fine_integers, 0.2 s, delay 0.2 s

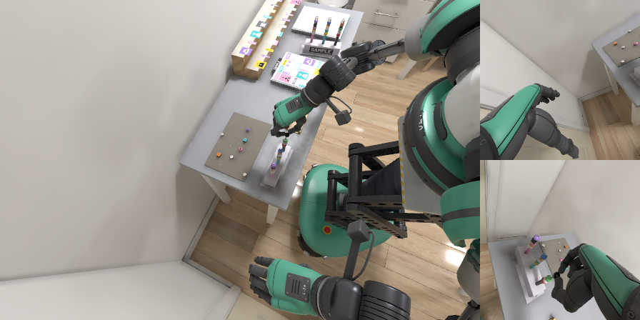R 396 -21 955, 0 1 -100, 90 43 0, 1, tips 18 34 107, 19 56 108, 6 43 68, -10 41 60, -21 41 54. L 356 347 1017, 0 0 -100, -100 0 0, 96, tips 15 12 123, 21 -106 124, 4 -106 125, -13 -107 122, -28 -104 102. Base. Camera 405 320 1537, 17 -36 -92, -97 -22 -10
39561,-2111,95512,-16809,-26475,-136,105,1768,3391,10666,1894,5644,10802,649,4348,6750,-961,4138,6006,-2119,4077,5434,35559,34698,101666,22211,-22213,-4,9600,1503,1199,12308,2111,-10567,12423,401,-10621,12530,-1256,-10690,12154,-2817,-10437,10222,0,0,0

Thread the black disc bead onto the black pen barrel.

39579,-2093,94876,-16808,-26481,-141,37,1816,3711,10536,1943,5355,10628,649,4350,6765,-990,4089,5946,-2083,4077,5444,35554,34698,101668,22212,-22214,-2,9600,1503,1199,12308,2111,-10567,12423,401,-10621,12530,-1256,-10690,12154,-2817,-10437,10222,6,4,1
